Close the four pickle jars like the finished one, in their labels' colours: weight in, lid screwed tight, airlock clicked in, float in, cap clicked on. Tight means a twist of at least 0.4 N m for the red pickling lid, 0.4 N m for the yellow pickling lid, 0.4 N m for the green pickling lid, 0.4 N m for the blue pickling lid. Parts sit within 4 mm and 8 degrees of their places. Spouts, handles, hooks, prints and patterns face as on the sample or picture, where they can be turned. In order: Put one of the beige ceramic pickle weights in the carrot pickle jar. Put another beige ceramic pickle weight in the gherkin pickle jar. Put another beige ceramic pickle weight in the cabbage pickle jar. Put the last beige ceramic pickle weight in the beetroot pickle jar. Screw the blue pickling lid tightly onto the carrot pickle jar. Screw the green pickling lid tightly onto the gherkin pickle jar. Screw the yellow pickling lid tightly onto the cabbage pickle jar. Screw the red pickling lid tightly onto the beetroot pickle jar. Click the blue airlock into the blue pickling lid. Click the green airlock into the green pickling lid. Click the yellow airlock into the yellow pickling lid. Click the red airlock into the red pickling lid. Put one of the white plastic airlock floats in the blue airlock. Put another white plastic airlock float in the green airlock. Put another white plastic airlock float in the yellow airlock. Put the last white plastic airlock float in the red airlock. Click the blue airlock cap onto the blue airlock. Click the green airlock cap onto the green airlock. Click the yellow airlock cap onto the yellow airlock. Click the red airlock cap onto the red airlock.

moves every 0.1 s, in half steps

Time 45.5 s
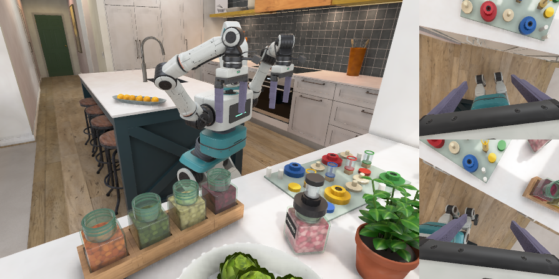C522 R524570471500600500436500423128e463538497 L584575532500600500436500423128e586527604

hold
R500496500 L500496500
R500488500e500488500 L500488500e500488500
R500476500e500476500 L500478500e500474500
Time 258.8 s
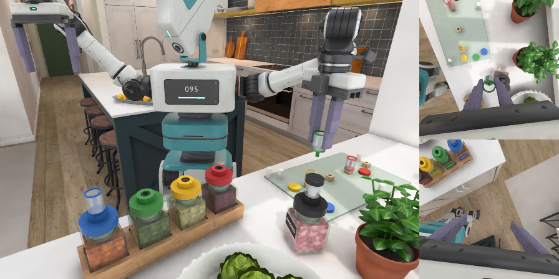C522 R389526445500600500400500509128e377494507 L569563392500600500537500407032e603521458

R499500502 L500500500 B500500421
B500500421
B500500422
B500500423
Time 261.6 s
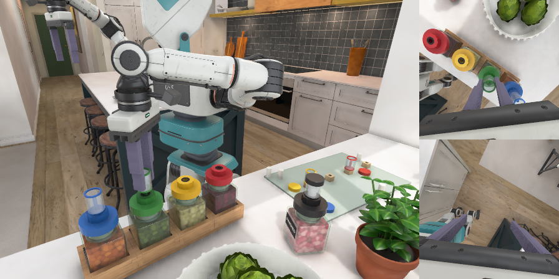C522 R363526515500600500423500563128e390494576 L468578374500600500478500403032e537525401

hold
hold
L500506500
L500514500
L500516500
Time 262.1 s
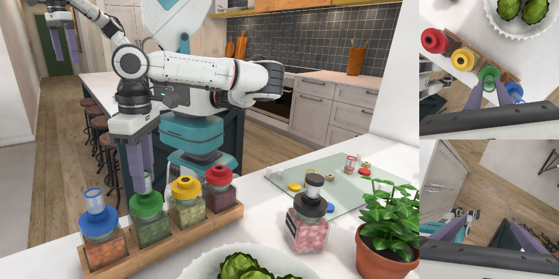C522 R363526515500600500423500563128e390494576 L468580374500600500478500402032e537525401

L500516500
L502516499
L502518499
L502526499
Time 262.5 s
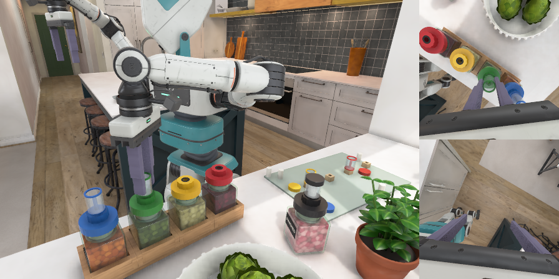C522 R364526516500600500423500563128e390494576 L468581374499600499478499402032e537526401

L502530499
L502532499
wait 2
L502538499
L502544499
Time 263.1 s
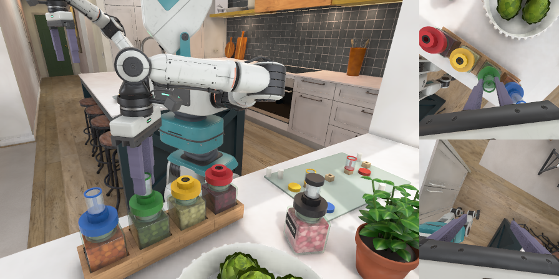C522 R364526516500600500423500563128e390494576 L468581374499600498478498402032e538527401

L501544498
hold
hold
L502524499
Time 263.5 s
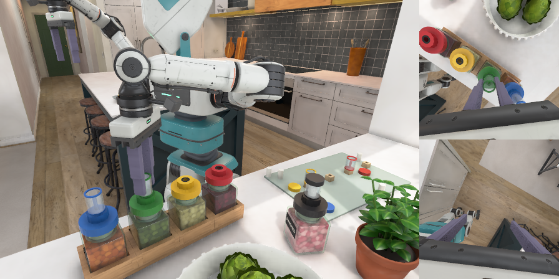C522 R364526516500600500423500563128e390494576 L468581374499600499478499402032e537527401

L502506499502500499514e501494502
L502502499
hold
L500500500500500500500
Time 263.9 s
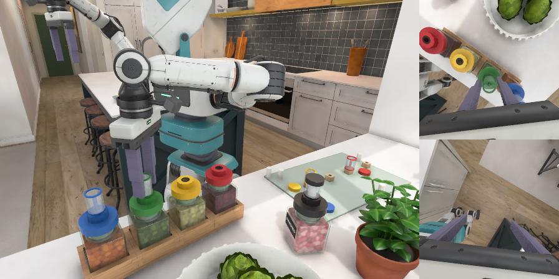C522 R363526515500600500423500563128e390494576 L468581374500600500478500402046e538526401

L498494501
L498474501
L500450500
L500438500
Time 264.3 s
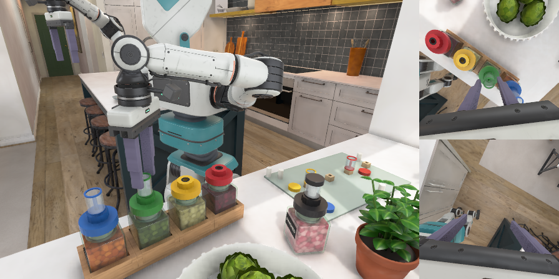C522 R363526515500600500423500563128e390494576 L468575374500600500478500402046e536524402

L500442500
L500466500
L500490500
hold
hold
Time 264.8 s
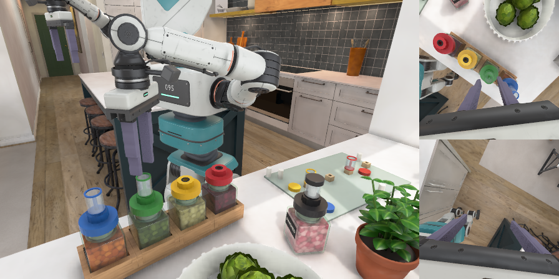C522 R363526515500600500423500563128e390494576 L468567374500600500478500402046e535521403

B500500501
B500500507
B500500517
B500500529
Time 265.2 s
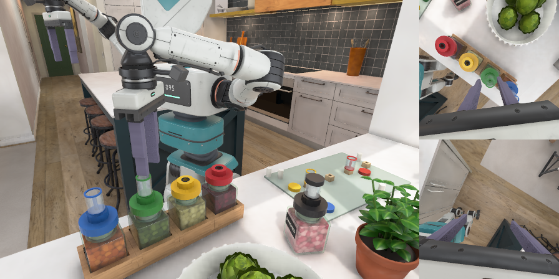C522 R364526511500600500420500561128e389494573 L473567373500600500481500402046e537521404

R501500498 B500500541
L504500499 B500500551
R501500498 B500500560
R501500498 B500500566
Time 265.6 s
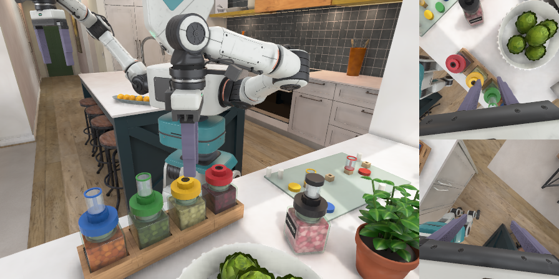C522 R367526490500600500411500547128e382494557 L499567372500600500498500400046e555521412

B500500571
B500500574
B500500575
B500500574
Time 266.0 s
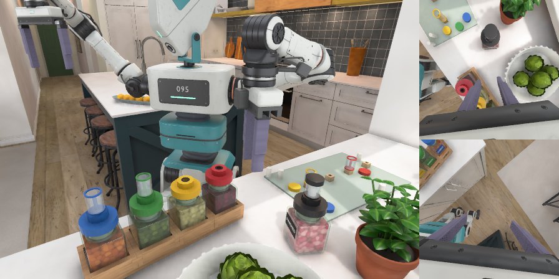C522 R378526462500600500403500525128e377494532 L533567378500600500521500402046e578521430

B500500570
B500500564
B500500557
B500500549
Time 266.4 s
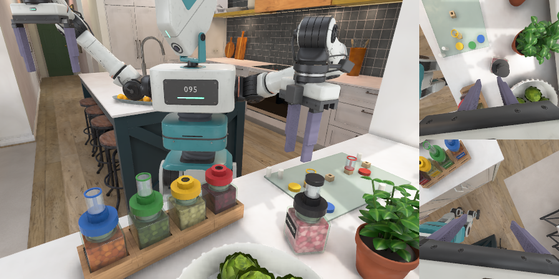C522 R392526442500600500400500506128e377494509 L560567389500600500539500408046e595521449

B500500538
R498500501 B500500526
L498500499 B500500514
R497500503 L496500499
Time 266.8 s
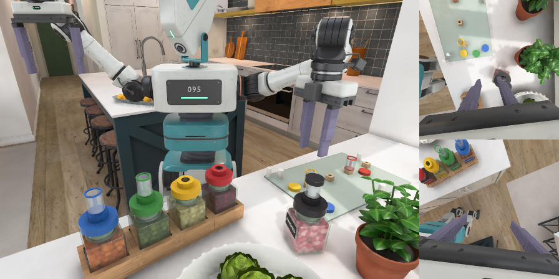C522 R397526435500600500400500499128e379494499 L569567394500600500546500411046e601521459

hold
hold
hold
hold
L513500527500500500504
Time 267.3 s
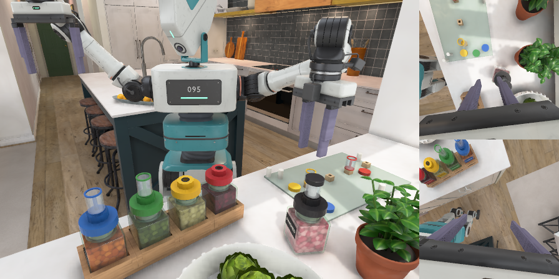C522 R397526436500600500400500499128e379494499 L568567394500600500545500411046e600521458

L528502559
L541516578
L545536583
L544554580
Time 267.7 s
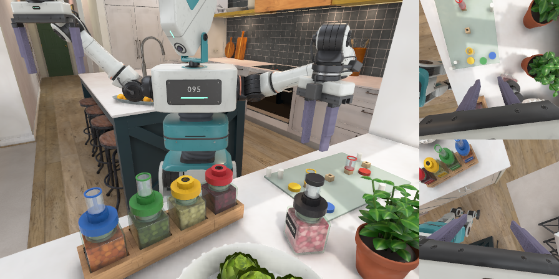C522 R397526436500600500400500499128e379494499 L576571409500600499545499411050e613526471

L542566574502498499500
L540572572
L539572570
L539570568
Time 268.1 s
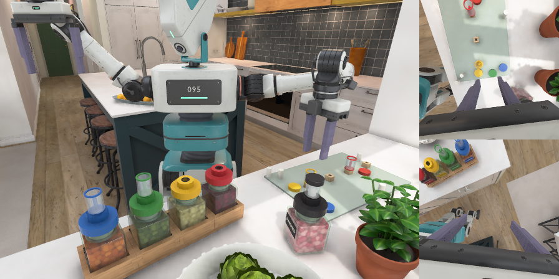C522 R397526436500600500400500499128e379494499 L585586425500600499546499411050e624538487

L536566565
L528552553
L520538538
L511520520
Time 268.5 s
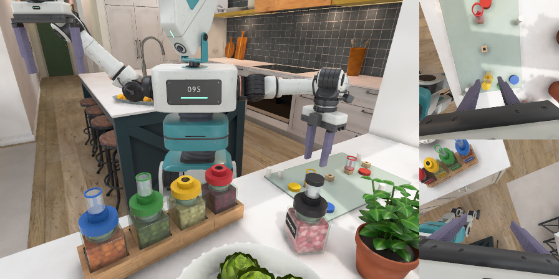C522 R397526436500600500400500499128e379494499 L591597436500600499546499411050e628548501

hold
hold
hold
hold
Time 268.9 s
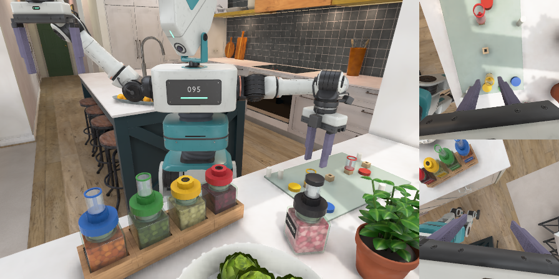C522 R397526436500600500400500499128e379494499 L592599437500600500546500411050e628548502

L490526494
L483554490
L488562493
L495556497
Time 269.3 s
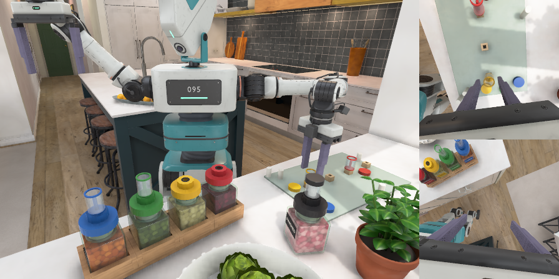C522 R397526436500600500400500499128e379494499 L590607436500600500546500411050e628548500

L498538501
L501522502
hold
hold
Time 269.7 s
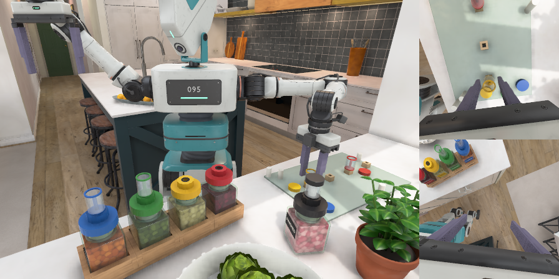C522 R397526436500600500400500499128e379494499 L590614436500600500546500411050e628549501

hold
L500500500500500500475
hold
hold
hold
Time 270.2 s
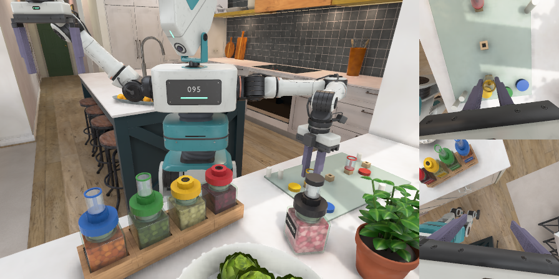C522 R397526436500600500400500499128e379494499 L590614436500600500546500411031e628549501

hold
hold
L500500500500500500493
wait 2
L500486500
L500472500
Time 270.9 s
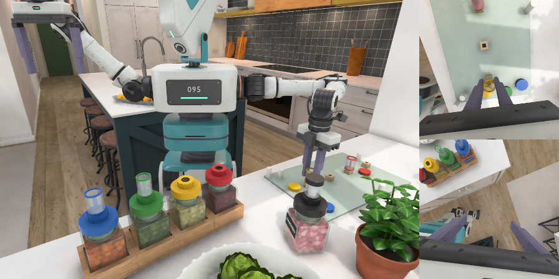C522 R397526436500600500400500499128e379494499 L590612436500600500546500411031e628549501

L499460498
L498448499
L493428496
L481414491e492466471
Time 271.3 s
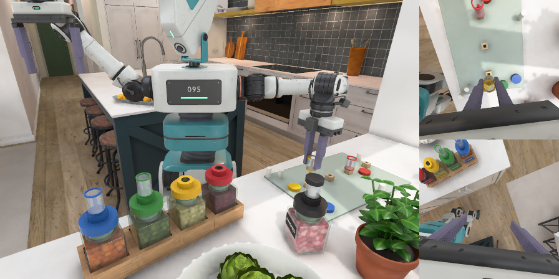C522 R397526436500600500400500499128e379494499 L588598435500600499546500411031e628547499

L452428475
L423450458
L409464452
L408466450
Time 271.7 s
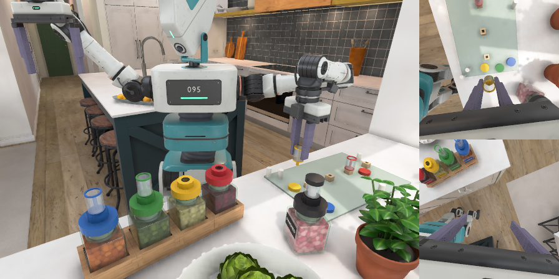C522 R397526436500600500400500499128e379494499 L572587427501600500546500411031e622535483

L409464452e451446424
L409464454e444448428
L409464452e439454431
L409466452e433460433
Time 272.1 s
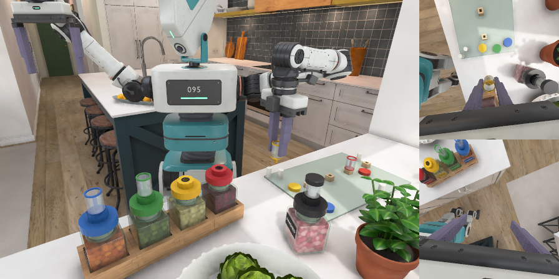C522 R397526436500600500400500499128e379494499 L551579416501600500546500411031e609524467

L411464451e428464438
L411464451e423468444
L409466452e418472447
L409466452e413476453
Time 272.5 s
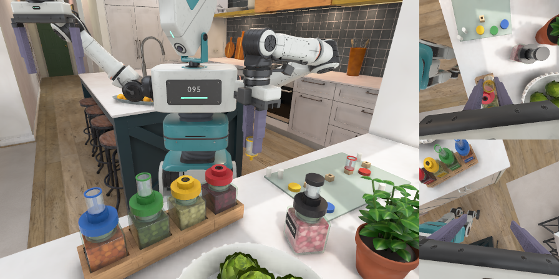C522 R397526436500600500400500499128e379494499 L534572407501600501546500411031e591517453

L411464451e408480458
L414466454e406484465
L426470462e417488474
L442478470e433492482
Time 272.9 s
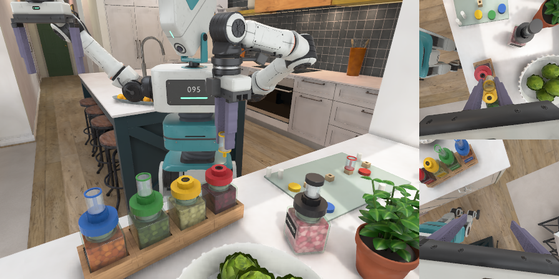C522 R397526436500600500400500499128e379494499 L513564397500600500546500411031e570513445

L470488481
L492496494
hold
hold
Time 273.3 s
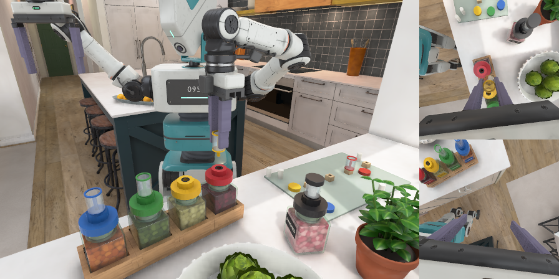C522 R397526436500600500400500499128e379494499 L511563395500600500546500411031e565512444

B500500499
B500500490
B500500478
Re505496505 L498500501 B500500473
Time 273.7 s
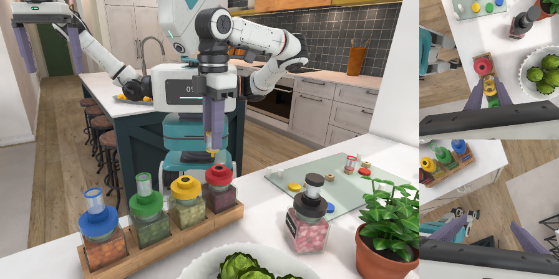C522 R393526440500600500400500504128e378494503 L505563394500600500542500409031e563512442

B500500482
Re497504497
hold
L502500499501500502500
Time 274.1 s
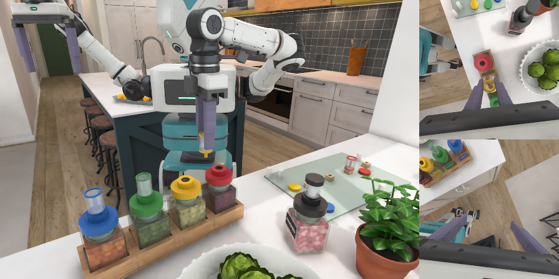C522 R392526442500600500400500506128e377494507 L503563394500600500540500409031e560512440

hold
hold
hold
L498502499
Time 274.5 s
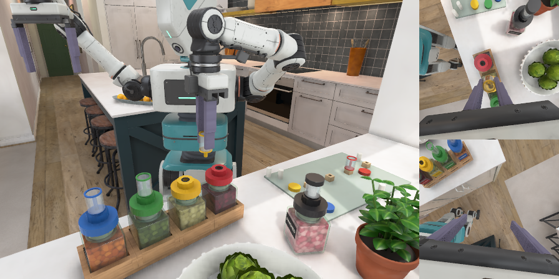C522 R392526442500600500400500506128e377494507 L502563394500600500540500409031e560513440

L479510489
L456522481
L443536474
L445544473
